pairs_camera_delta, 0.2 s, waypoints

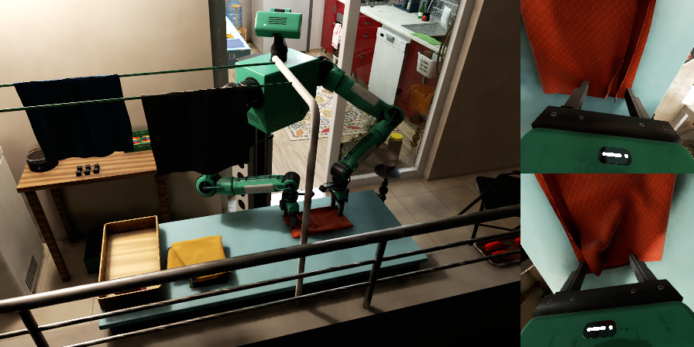R 131 212 1771, 0 84 54, 25 52 -81, 83. L 358 166 1842, 1 84 54, -25 -52 82, 70. Base. Camera 2013, 1 -82 -58

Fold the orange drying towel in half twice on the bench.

R: position x=-1 y=-3 z=+6 rotation rx=-0.7 ry=+0.2 rz=-0.2 grip=-18 | L: position x=-1 y=-2 z=+5 rotation rx=-0.1 ry=+0.0 rz=+0.0 grip=-15 | base forward=+0 left=+1 turn_left=+0.0
